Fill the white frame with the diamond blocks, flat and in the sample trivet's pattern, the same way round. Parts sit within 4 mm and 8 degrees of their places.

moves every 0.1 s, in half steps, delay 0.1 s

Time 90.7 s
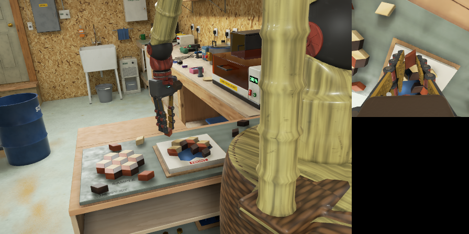C521 R484606494500600500573500569024e517455437

R548498434498462499500
R544500440500462500500
R539504447500462500500
R531506458498462499500
R526506469498464499500
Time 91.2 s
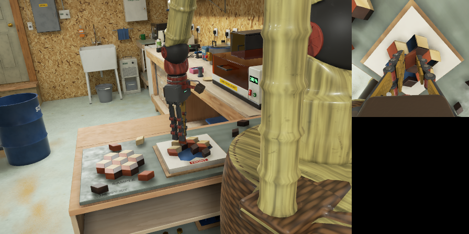C521 R496607478500600501544500590024e522447430

R518504481498472499500
R511502488498480499500
R506500492500490500500
hold
hold
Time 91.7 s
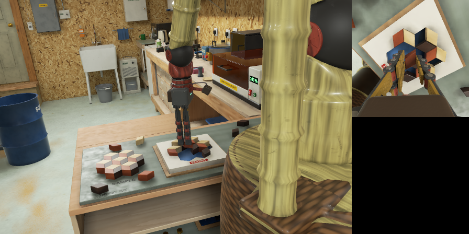C521 R498608474500600500525500597024e523447429

R503496499500500500500
R502498501
R500502500
R501508498
R502516497
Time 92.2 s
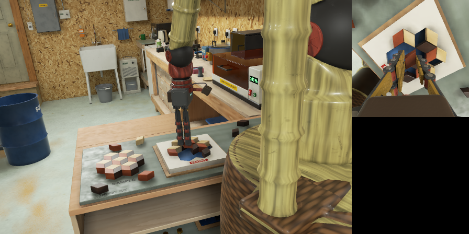C521 R498609474500600500525500597024e523447430

R502522497
R503520499
R502516501
R503510499
R503506499499500502510
